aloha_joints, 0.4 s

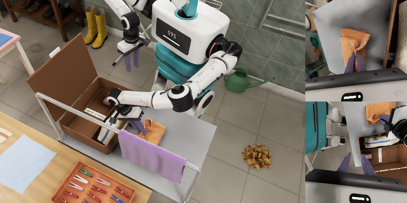R joints 131 33 -109 130 -61 74 -5, 296 -105 247, 1 0 -100, 100 3 1, 41. L joints 86 5 -113 72 -85 97 -87, 427 116 41, -21 45 -87, 37 -78 -50, 8. Torso joints 386. Base. Camera 829 547 1066, -44 -42 -79, -72 69 4
[1.501, 0.081, -1.964, 1.263, -1.487, 1.694, -1.524, 0.06, 2.279, 0.571, -1.906, 2.261, -1.060, 1.283, -0.087, 0.32, 0.386, 0.000, 0.000, 0.000]

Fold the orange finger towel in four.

[1.529, 0.125, -1.961, 1.347, -1.495, 1.610, -1.508, 0.20, 2.279, 0.570, -1.906, 2.261, -1.059, 1.283, -0.086, 0.32, 0.386, 0.000, 0.000, 0.000]
